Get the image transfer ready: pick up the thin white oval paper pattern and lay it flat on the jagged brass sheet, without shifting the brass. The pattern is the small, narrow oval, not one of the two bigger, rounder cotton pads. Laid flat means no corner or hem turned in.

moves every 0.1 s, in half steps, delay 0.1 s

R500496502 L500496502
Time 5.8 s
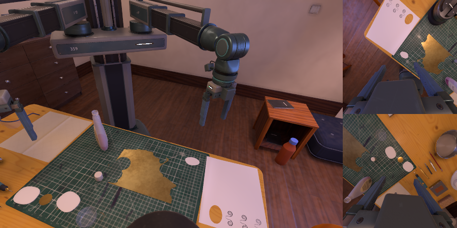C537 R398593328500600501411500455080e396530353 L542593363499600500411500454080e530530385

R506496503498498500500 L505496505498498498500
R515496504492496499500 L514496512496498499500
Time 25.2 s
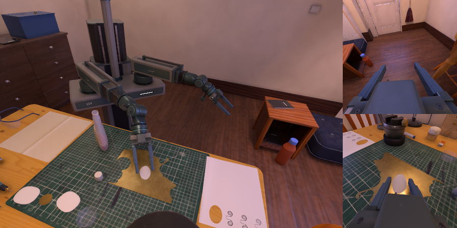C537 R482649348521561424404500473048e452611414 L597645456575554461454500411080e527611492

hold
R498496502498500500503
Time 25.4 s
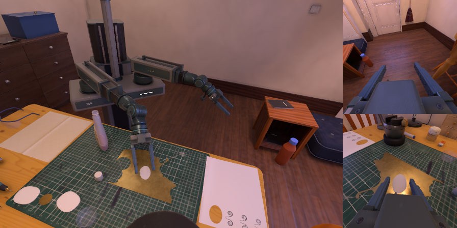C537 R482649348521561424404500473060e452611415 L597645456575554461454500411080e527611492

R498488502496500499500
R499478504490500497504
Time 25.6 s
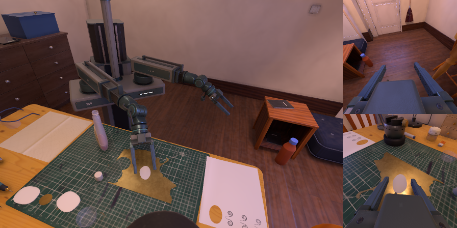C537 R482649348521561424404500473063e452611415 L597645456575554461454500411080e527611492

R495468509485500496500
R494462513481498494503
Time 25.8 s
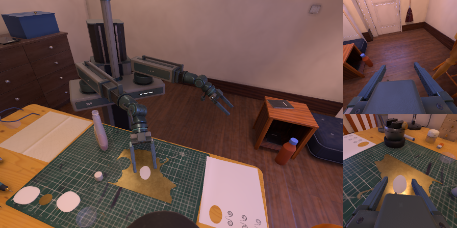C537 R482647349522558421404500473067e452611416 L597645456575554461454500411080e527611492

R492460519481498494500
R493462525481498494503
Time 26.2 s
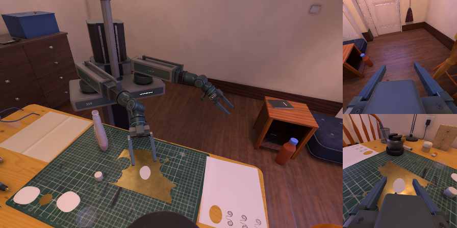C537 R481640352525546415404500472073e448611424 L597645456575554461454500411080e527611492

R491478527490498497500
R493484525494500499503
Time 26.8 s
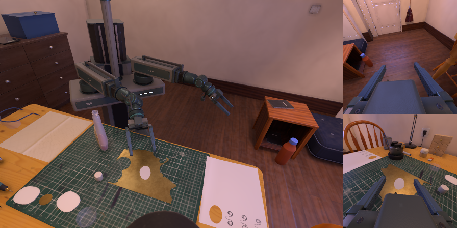C537 R479635359527538412404500471080e444611432 L597645456575554461454500411080e527611492

hold
R498494502 L498492500
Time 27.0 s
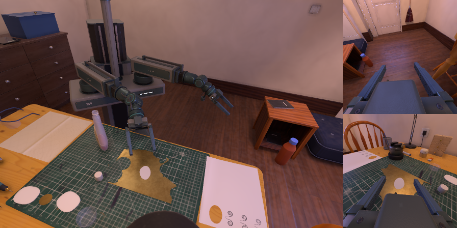C537 R479635360527538411404500471080e444611432 L597645456575554461454500411080e527611492

R498480502e498482500 L498480500e500482500
R498462500e498466500 L498462500e500466500
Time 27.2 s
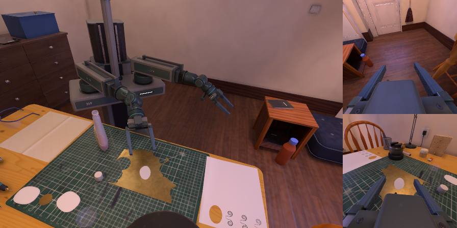C537 R479634360527538412404500471080e444610432 L597644456575554461454500411080e527610492

R498450500e498456500 L498448502e498456502
R498444500e498454502 L498444502e498454502
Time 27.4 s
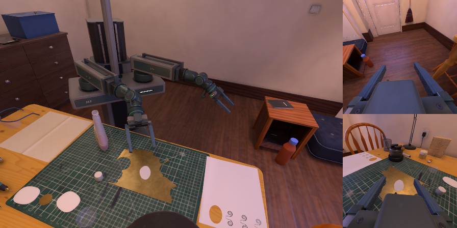C537 R479630360527538412404500471080e444607432 L597640456575554461454500411080e527607492

R500446502e498456502 L500446500e498456500
R500456500e500456500 L500456500e502456498
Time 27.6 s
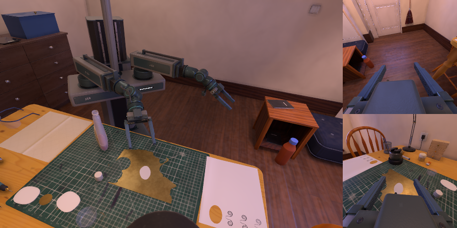C537 R479624360527538411404500471080e444602432 L597634456575554461454500411080e527602492

R498474500e500472498 L498472500e502472500
hold
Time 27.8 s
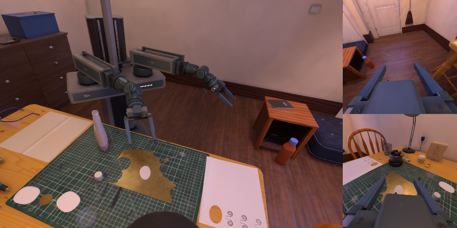C537 R479621360527538411404500471080e444597432 L597631456575554461454500411080e527597492

hold
hold
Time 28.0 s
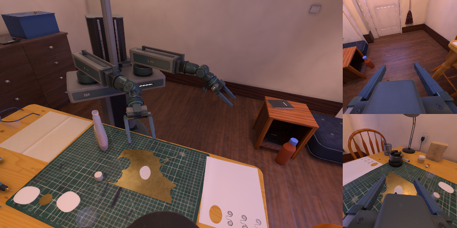C537 R479620360527539412404500471080e444595432 L597630456575554461454500411080e527595492

hold
hold
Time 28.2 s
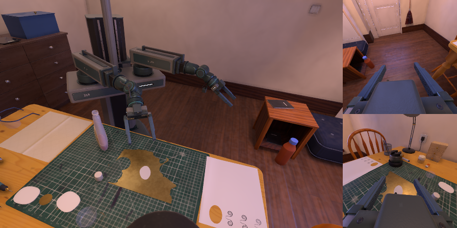C537 R479620360527539412404500471080e444596432 L597630456575554461454500411080e527596492

hold
hold
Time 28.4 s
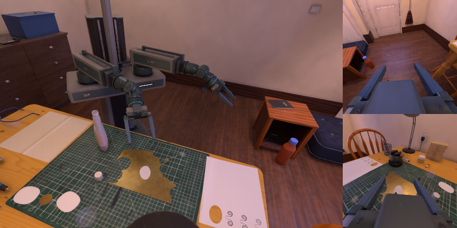C537 R479620360527538412404500471080e444596432 L597630456575554461454500411080e527596492

hold
hold
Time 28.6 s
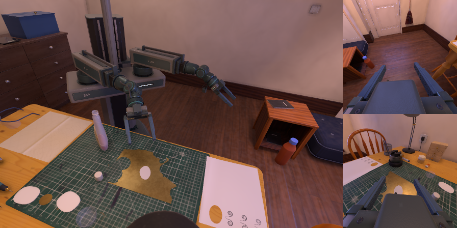C537 R479620360527538412404500471080e444596432 L597630456575554461454500411080e527596492

hold
hold
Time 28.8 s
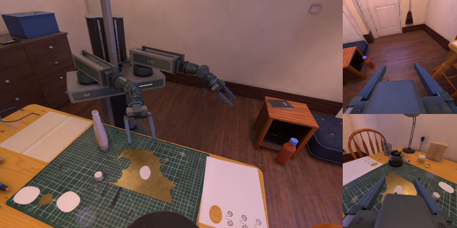C537 R479620360527538412404500471080e444596432 L597630456575554461454500411080e527596492

done
